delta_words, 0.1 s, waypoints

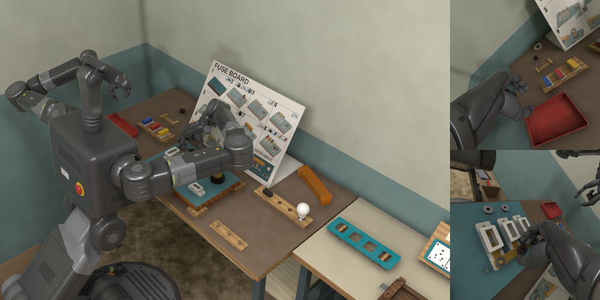R -121 1192 1521, 0 100 0, -98 0 21, 31, tips 15 24 125, 23 70 126, 6 70 125, -10 40 66, -21 39 60. L -434 1100 1769, 0 100 0, -74 0 -67, 32, tips 15 -23 124, 24 -70 125, 7 -70 125, -10 -40 66, -21 -39 59. Base. Camera 1272, 1 62 79, 100 -1 0

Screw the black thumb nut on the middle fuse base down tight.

R down 4 away 1 ccw 42t500500500i501500500m500500500r500500500l500500500 L up 1 near 1 tipaway 0 open 1t500500500i500500500m500500500r500500500l500500499 B500500500
